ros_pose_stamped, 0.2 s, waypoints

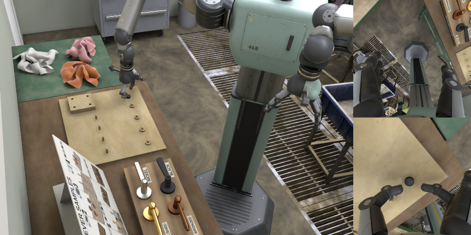R 50 -581 37, -6 -1 -100, -100 5 6, 35, tips 0 -27 129, 23 103 129, 0 25 130, -23 103 129. L 394 116 428, 0 0 -100, 0 -100 0, 126, tips 0 76 145, 23 -74 147, 0 -74 147, -23 -74 147. Base. Camera 1307 -10 1160, -71 -18 -68, -31 95 6
right_pose: {position: {x: 0.0502, y: -0.5815, z: 0.0369}, orientation: {x: 0.691, y: -0.723, z: -0.018, w: 0.023}}
right_gripper: {position: 0.0347}
right_thumb: {thumb_x: 0.0000, thumb_y: -0.0273, thumb_z: 0.1290}
right_index: {index_x: 0.0230, index_y: 0.1028, index_z: 0.1289}
right_middle: {middle_x: 0.0000, middle_y: 0.0251, middle_z: 0.1305}
right_ring: {ring_x: -0.0230, ring_y: 0.1028, ring_z: 0.1289}
left_pose: {position: {x: 0.3939, y: 0.1162, z: 0.4280}, orientation: {x: -1.000, y: 0.000, z: 0.001, w: 0.000}}
left_gripper: {position: 0.1261}
left_thumb: {thumb_x: 0.0000, thumb_y: 0.0757, thumb_z: 0.1449}
left_index: {index_x: 0.0230, index_y: -0.0741, index_z: 0.1465}
left_middle: {middle_x: 0.0000, middle_y: -0.0741, middle_z: 0.1465}
left_ring: {ring_x: -0.0230, ring_y: -0.0741, ring_z: 0.1465}
base: {forward: 0.0000, left: 0.0000, turn_left: 0.000}

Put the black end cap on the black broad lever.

right_pose: {position: {x: 0.0525, y: -0.5803, z: 0.0166}, orientation: {x: 0.691, y: -0.722, z: -0.018, w: 0.023}}
right_gripper: {position: 0.0345}
right_thumb: {thumb_x: 0.0000, thumb_y: -0.0272, thumb_z: 0.1289}
right_index: {index_x: 0.0230, index_y: 0.1037, index_z: 0.1288}
right_middle: {middle_x: 0.0000, middle_y: 0.0250, middle_z: 0.1305}
right_ring: {ring_x: -0.0230, ring_y: 0.1035, ring_z: 0.1284}
left_pose: {position: {x: 0.3943, y: 0.1166, z: 0.4278}, orientation: {x: -1.000, y: 0.000, z: 0.001, w: 0.000}}
base: {forward: 0.0004, left: 0.0005, turn_left: 0.000}
